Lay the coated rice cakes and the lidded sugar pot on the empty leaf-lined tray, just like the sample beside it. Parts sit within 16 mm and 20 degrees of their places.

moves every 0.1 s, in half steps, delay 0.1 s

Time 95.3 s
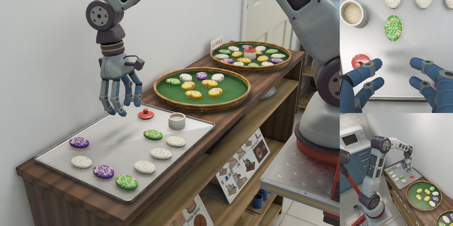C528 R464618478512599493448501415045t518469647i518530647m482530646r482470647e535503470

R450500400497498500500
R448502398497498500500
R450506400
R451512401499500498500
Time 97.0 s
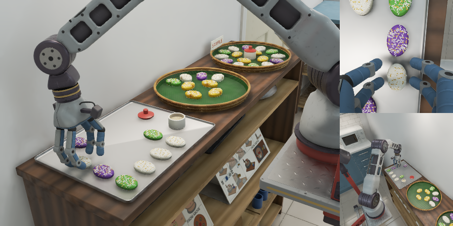C528 R446630437514599491449500414045t518469647i518530647m482530646r482470647e517519451

R500514500
hold
hold
hold
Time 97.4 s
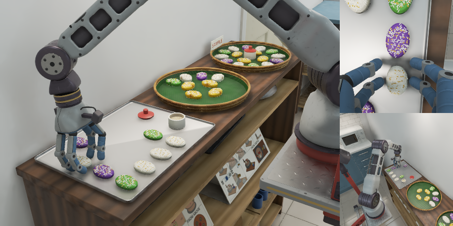C528 R446633437514599491449500414045t518469647i518530647m482530646r482470647e516519451

R500500500t500504500i500497500m500497500r500503500
Rt500506500i500495500m500495500r500505500
R500498500t500506500
Rt500504500i500495500m500495500r500505500
Ri500498500m500498500r500502500
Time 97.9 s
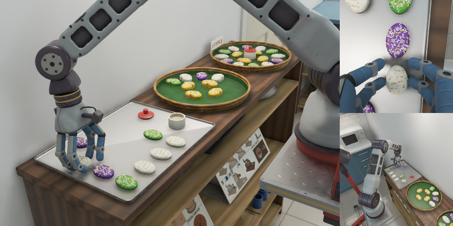C528 R446633437514599491449500414036t518475647i518527646m482527646r482474647e517519451

Rt500502500i500498500m500498500r500502500
Rt500501500m500498500r500502500
Rm500497500
Ri500499500r500502500
Rr500502500
R500490500m500497500r500503500
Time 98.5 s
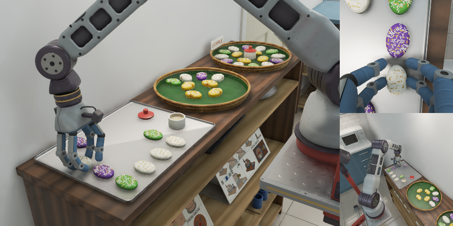C528 R446633437514599491449500414030t518478647i518523646m482524647r482476647e517519451

R500478500r500503499
R500464500m500497499
R500458500
R500456500
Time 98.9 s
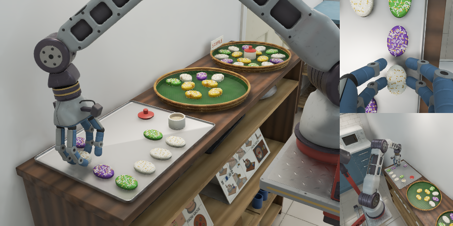C528 R446628437514599491449500414030t518478647i518523646m482523647r482477647e518518451

R500464500
R500480500
R500492500
hold
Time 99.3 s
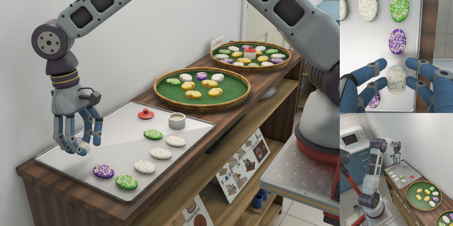C528 R446622437514599491449500414030t518478647i518523646m482523647r482477647e521515451

hold
R501498502
R507492515500498500500
R516486533500494500500
R529486556500490500500m500499499
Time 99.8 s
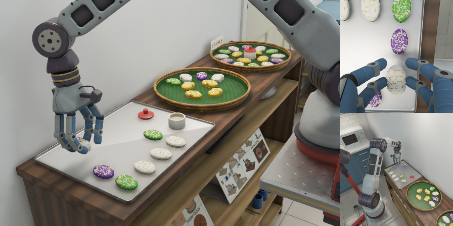C528 R447621439514599492450500414030t518478647i518523646m482523647r482477647e521514452

R539490576500488500500r500503499
R547494593500488500500
R550496600502488499500m500498500
R553498603502488499500r500502500
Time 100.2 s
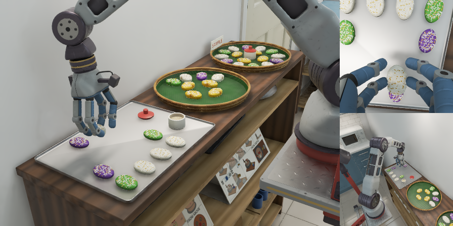C528 R455619456515599492457499410030t518478647i518523646m482523646r482477646e526509459

R551500605502488499500
R553500603500488500500
R553500603500486500500
R553500603502486499500
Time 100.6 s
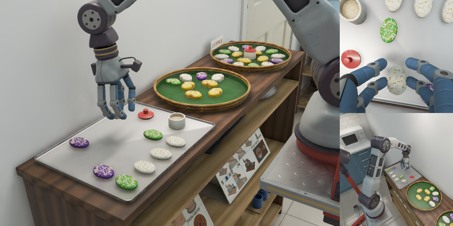C528 R465619477515599494465499406030t518478647i518523646m482523647r482477647e533504468

R550500603502488499500
R550500603502488499500
R553500603502488499500
R553498603502488499500
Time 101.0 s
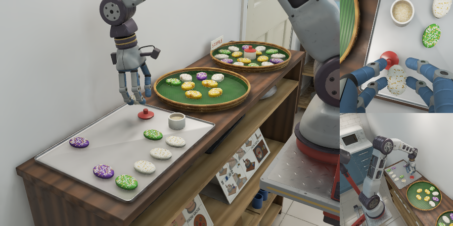C528 R475619498516599495474500404030t518478647i518523646m482523647r482477647e538502477

R553498603502488499500
R551500605500488500500
R550502603500486500500m500497500
R551504605503486500500
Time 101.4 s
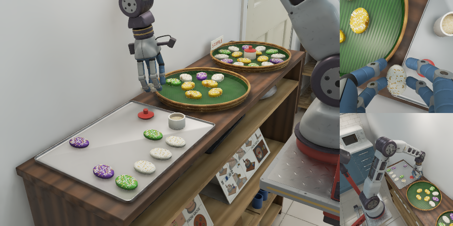C528 R485618520516599496482499402030t518478647i518523646m482523647r482477647e543501486

R550510600503488500500
R547518590502490499500
R538528574502490499500m500498499
R524534550502492499500
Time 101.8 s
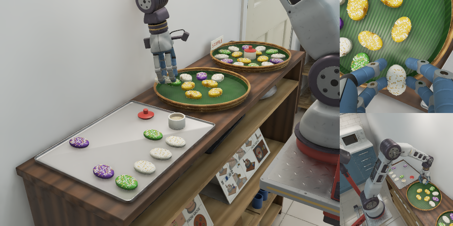C528 R495621540517599498490500400030t518478647i518523646m482523647r482477647e546503495

R512536529500494500500
R504522512500496500500
R502508503r500502499
hold
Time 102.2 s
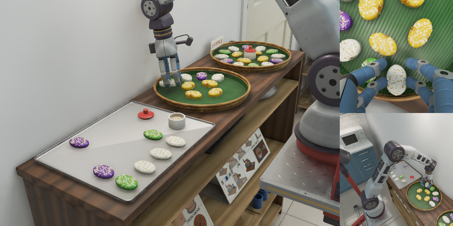C528 R497627545517599499494500400030t518478647i518523646m482523647r482477647e545506500

hold
hold
R499508498r500501500
R497518500m500499499
